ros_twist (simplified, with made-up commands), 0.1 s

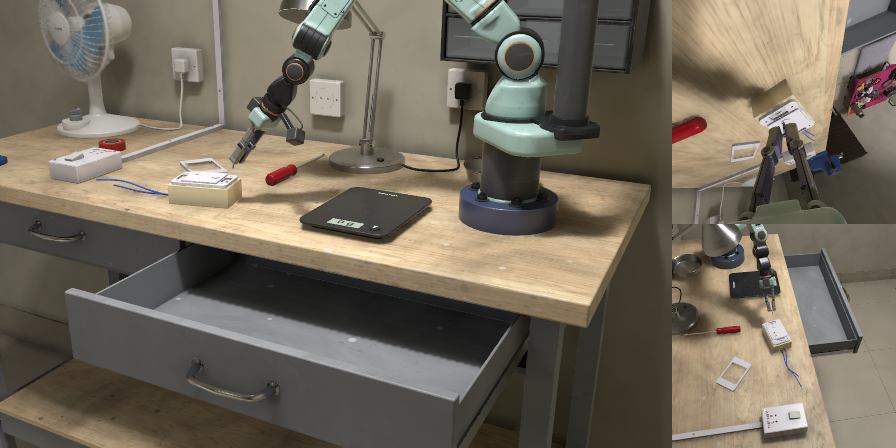R 436 -213 251, 48 -34 -81, 73 67 14, 6. Camera 658 1141 617, -27 -90 -35, -96 29 0

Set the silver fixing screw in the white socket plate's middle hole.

twist: {linear: {x: 0.016, y: -0.037, z: -0.024}, angular: {x: 0.08, y: 0.36, z: 0.29}}
gripper: {position: 0.000}
